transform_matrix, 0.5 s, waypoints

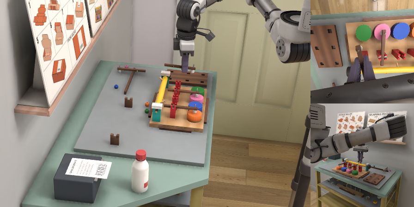R 605 63 132, -1 -2 -100, -34 94 -1, 9. Base. Camera 226 1707 953, 24 -83 -50, -95 -31 4
matrix: -0.940 -0.340 -0.014 0.605 -0.340 0.940 -0.016 0.063 0.019 -0.010 -1.000 0.132; gripper: 0.009
base: 0.000 0.000 0.000

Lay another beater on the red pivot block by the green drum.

matrix: -0.983 -0.185 0.004 0.580 -0.185 0.983 -0.007 0.064 -0.003 -0.008 -1.000 0.091; gripper: 0.006
